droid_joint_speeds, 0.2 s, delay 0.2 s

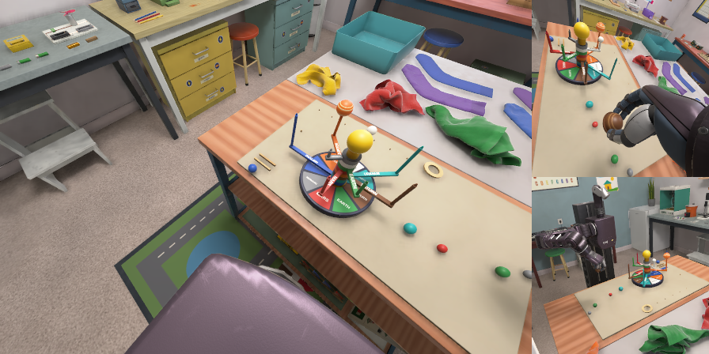R joints 114 73 -105 97 119 -73 -12, 445 -284 212, -28 12 -95, 76 64 -14, 24, tips 12 20 104, 20 57 105, 6 56 105, -9 36 47, -18 36 43. Torso joints 564. Base. Camera 106 38 515, 43 32 -85, 59 -80 0

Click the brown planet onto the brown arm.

[0.02, -0.32, -0.01, 0.71, -0.76, 0.51, 0.80, 0.89, 0.000, 0.000, 0.000, 0.000, 0.000, 0.000, 0.000, 0.000, 0.000, 0.000, 0.000, 0.000, 0.000, 0.000, 0.000, 0.008, 0.000, 0.000, 0.00]
